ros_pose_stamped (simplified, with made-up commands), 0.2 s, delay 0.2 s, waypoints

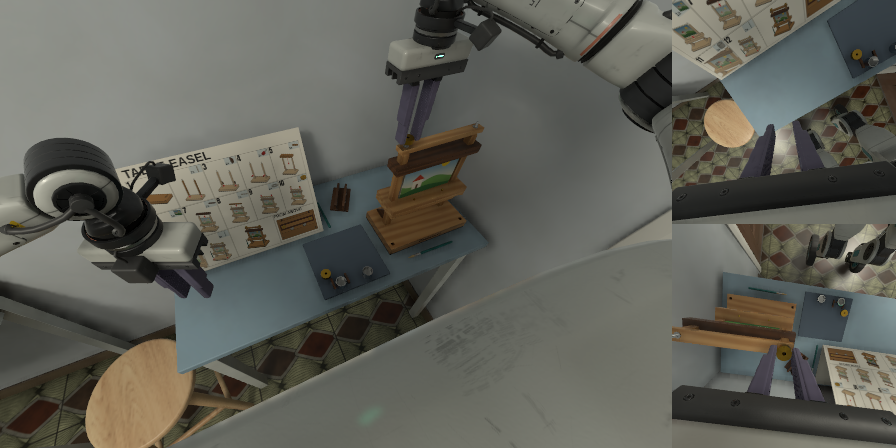R 510 -349 1045, 0 0 -100, 0 100 0, 25. L 401 129 927, 0 0 -100, -38 -92 0, 30. Base. Head -23 53. Camera 139 -29 1352, 56 -24 -80, -39 -92 0
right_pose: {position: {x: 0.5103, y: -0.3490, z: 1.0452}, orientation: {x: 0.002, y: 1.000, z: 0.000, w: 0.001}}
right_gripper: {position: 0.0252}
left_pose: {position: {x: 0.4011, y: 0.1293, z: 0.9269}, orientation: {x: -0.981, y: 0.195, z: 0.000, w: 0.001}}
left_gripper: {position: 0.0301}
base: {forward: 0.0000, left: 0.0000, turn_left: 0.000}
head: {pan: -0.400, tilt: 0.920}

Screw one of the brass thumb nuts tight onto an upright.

right_pose: {position: {x: 0.5101, y: -0.3490, z: 1.0404}, orientation: {x: 0.015, y: 1.000, z: 0.001, w: 0.001}}
right_gripper: {position: 0.0006}
left_pose: {position: {x: 0.4010, y: 0.1300, z: 0.9269}, orientation: {x: -0.981, y: 0.195, z: -0.002, w: 0.000}}
